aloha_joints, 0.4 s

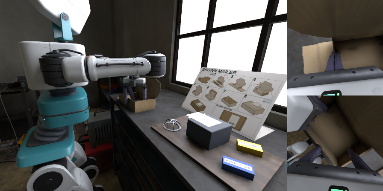R joints 92 17 -90 100 90 -89 37, 415 -15 37, 4 2 -100, 72 -69 1, 110. L joints 94 40 -98 116 72 -79 79, 472 142 18, 31 0 -95, 2 -100 1, 2. Torso joints 339. Base. Camera 69 -731 324, 48 83 -28, 87 -49 1
[1.633, 0.702, -1.713, 2.018, 1.262, -1.382, 1.379, 0.02, 1.606, 0.301, -1.577, 1.747, 1.575, -1.549, 0.641, 0.86, 0.339, 0.000, 0.000, 0.000]

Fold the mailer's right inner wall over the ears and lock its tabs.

[1.608, 0.714, -1.734, 2.008, 1.245, -1.366, 1.383, 0.00, 1.638, 0.306, -1.499, 1.743, 1.657, -1.593, 0.560, 0.86, 0.337, 0.000, 0.000, 0.000]
